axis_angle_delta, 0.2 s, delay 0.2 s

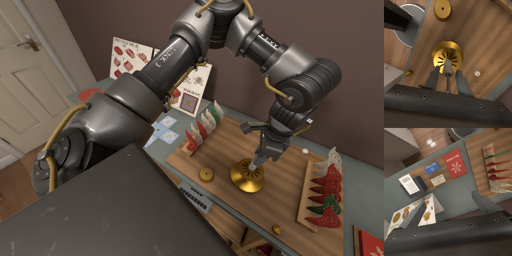R 564 -386 348, 0 0 -100, 0 100 0, 110. L 459 99 161, -2 5 -100, 90 44 0, 38. Base. Camera 106 58 594, 48 50 -72, 72 -69 0

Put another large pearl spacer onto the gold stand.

right position: 0.0 0.0 0.0
left position: -0.3 1.9 4.3; rotation: -0.28 0.02 -0.96 2.6
base: 0.0 0.0 0.0
